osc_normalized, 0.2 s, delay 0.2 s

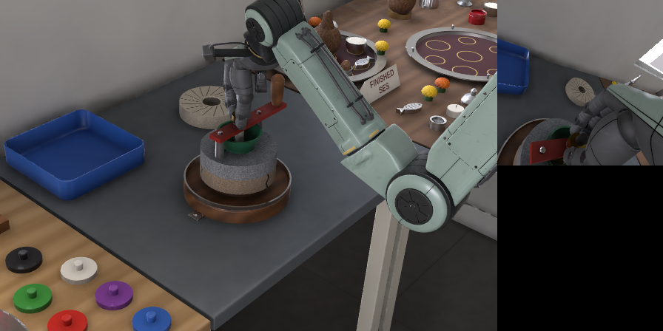R 245 -526 168, 0 1 -100, -32 -95 -1, 19, tips 24 34 148, 31 73 150, 9 71 149, -13 50 69. Base. Camera 871 519 854, -44 -71 -55, -86 50 4

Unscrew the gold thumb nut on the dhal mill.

[-0.001, 0.002, 0.000, -0.001, 0.009, 0.490, 0.99, -0.008, 0.005, -0.005, -0.002, -0.009, -0.007, -0.002, 0.015, 0.007, 0.000, 0.000, 0.000, 0.000, 0.000, 0.000]
